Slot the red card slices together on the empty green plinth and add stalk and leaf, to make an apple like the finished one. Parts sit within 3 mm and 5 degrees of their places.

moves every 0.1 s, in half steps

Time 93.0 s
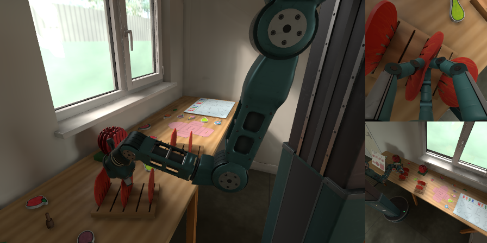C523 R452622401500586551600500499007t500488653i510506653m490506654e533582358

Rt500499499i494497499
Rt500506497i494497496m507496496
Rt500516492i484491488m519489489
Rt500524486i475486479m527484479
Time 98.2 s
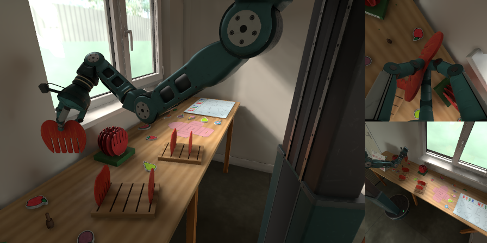C523 R400574413449586498497500600000t500489652i506503651m494503651e479551398

B530498425
B530498424
B529498426
B527499431
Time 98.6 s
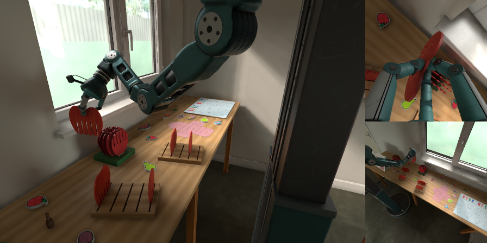C523 R404574450450586510520500598000t500489652i506503651m494503651e478551417

B525499436
B523499443
B519499451
R500500498 B514500462
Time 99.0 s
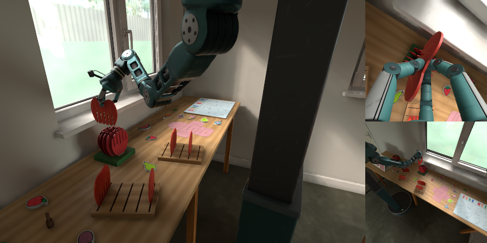C523 R413574477452586519537500593000t500489652i506503651m494503651e480551432

B509500474
R501498496 B505500485
R501496494
hold
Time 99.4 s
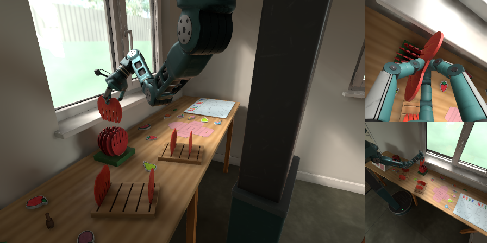C523 R415574483453586521541500591000t500489652i506503651m494503651e480551435

hold
hold
hold
hold
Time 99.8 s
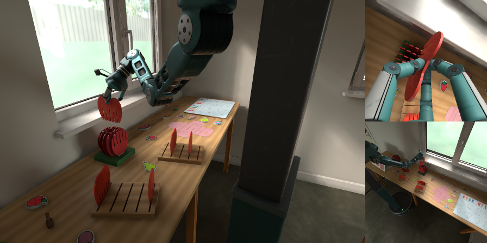C523 R416574483453586521541500591000t500489652i506503651m494503651e480551435

R500500500
hold
hold
R500518498
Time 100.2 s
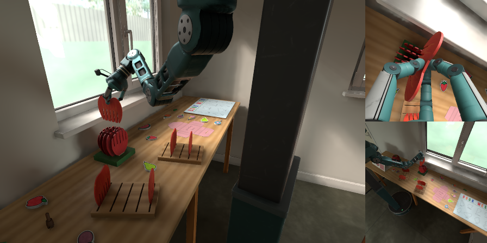C523 R416574483453586521541500591000t500489652i506503651m494503651e481551435

R498538499498498500500
R497546497498496499500
R495540497
R497524497
